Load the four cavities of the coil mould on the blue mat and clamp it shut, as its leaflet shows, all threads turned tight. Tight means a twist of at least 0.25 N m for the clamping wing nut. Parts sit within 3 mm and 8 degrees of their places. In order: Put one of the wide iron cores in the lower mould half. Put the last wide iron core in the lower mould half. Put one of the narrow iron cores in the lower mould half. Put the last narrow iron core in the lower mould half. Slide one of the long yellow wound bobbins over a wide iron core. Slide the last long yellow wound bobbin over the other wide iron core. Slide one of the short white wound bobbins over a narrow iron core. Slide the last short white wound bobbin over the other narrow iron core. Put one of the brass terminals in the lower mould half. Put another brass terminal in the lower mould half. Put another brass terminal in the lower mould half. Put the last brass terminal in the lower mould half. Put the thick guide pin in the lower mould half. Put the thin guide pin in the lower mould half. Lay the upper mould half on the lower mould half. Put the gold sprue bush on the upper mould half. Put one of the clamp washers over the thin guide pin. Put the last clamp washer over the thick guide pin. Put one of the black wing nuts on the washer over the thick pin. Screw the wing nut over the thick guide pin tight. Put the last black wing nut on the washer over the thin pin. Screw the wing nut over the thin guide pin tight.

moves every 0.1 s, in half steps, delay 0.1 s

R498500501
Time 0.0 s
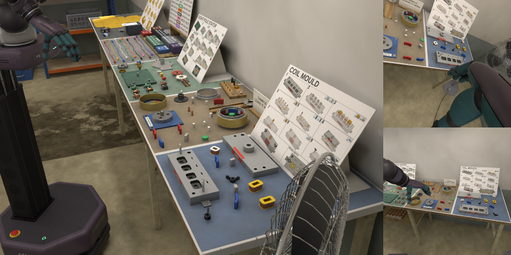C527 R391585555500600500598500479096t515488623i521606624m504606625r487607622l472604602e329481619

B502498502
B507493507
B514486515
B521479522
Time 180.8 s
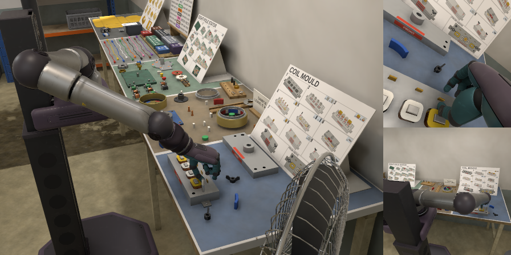C527 R506662489509600501598491519011t515529623i515567625m507543571r490540565l478540558e397573486

R493482498m500500502
R494466500t499486502m500500502l500499501
R494454508
R499446528500498500500
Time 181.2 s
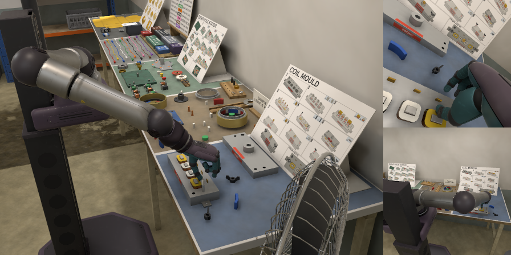C527 R506659489509600501598491519020t515520625i515566625m507543574r490540566l479539559e396572487

R508450559t500506500
R515464592500496500500t501511499
R520482624501494502500
R521492647501494502500t500506499
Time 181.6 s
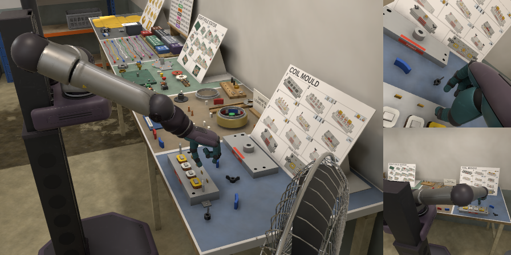C527 R508652501508600501597491521015t515525625i515566625m507543574r490540566l478539560e400560491

R524498659501492502500
R523498664
R524500665500492500500
R524498665498494501500
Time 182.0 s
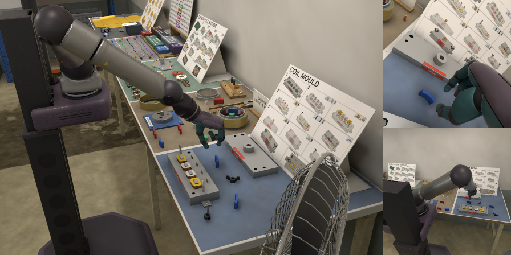C527 R512652524507600502597492524013t515527624i515566625m507543574r490540566l478539560e412549499

R523498664498492501500
R523496664498494501500
R523498664500494500500
R523498664500494500500
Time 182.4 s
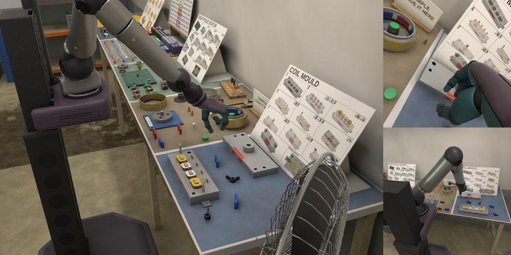C527 R517652554507600501596493528013t515527624i515566625m507543574r490540566l478539560e436532526

R523496664500492500500
R523496664
R524496665498492501500
R524498665
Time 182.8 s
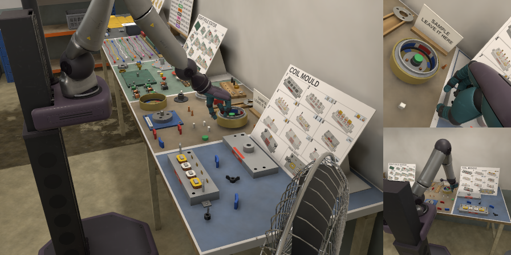C527 R521652580506600502595494532013t515527624i515566625m507543574r490540566l478539560e448528551

R524498665498492501500
R524498665500492500500
R522498666500492500500
R521498664500494500500
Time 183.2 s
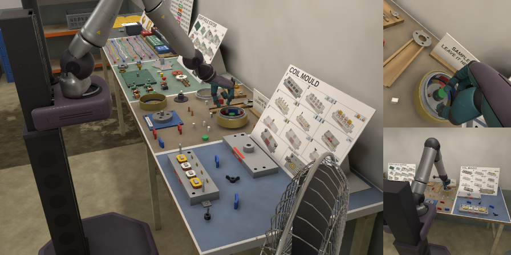C527 R526652607505600502593494536013t515527624i515566625m507543574r490540566l478539560e452529575

R521498664500494500500
R523498664500492500500
R523498664500492500500
R525498663500492500500
